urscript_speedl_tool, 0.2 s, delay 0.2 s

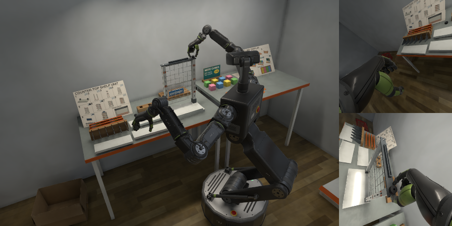R 146 603 1789, 0 100 0, -98 0 19, 15, tips 9 27 124, 21 69 125, 6 45 71, -10 42 62, -22 41 55. L -197 748 1042, -9 100 4, 93 9 -36, 56, tips 15 -11 124, 21 -82 125, 4 -83 125, -13 -82 122, -27 -85 109. Base. Camera 1798, -4 53 85, 100 7 0

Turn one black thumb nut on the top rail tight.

speedl(in_tool([0.000, 0.000, 0.000, 0.00, 0.00, 0.00]), a=5) # right
rq_move(254) # right
set_thumb([0.038, 0.040, -0.004]) # right
set_index([-0.025, -0.042, -0.012]) # right
set_middle([0.000, 0.000, 0.000]) # right
set_ring([0.000, 0.000, 0.000]) # right
set_little([0.000, 0.000, 0.000]) # right
speedl(in_tool([0.000, 0.000, 0.000, 0.00, 0.00, 0.00]), a=5) # left
rq_move(104) # left
set_thumb([0.000, 0.000, 0.000]) # left
set_index([0.000, 0.000, 0.000]) # left
set_middle([0.000, 0.000, 0.000]) # left
set_ring([0.000, 0.000, 0.000]) # left
set_little([0.000, 0.000, 0.000]) # left
set_base([0.000, 0.000, 0.00])
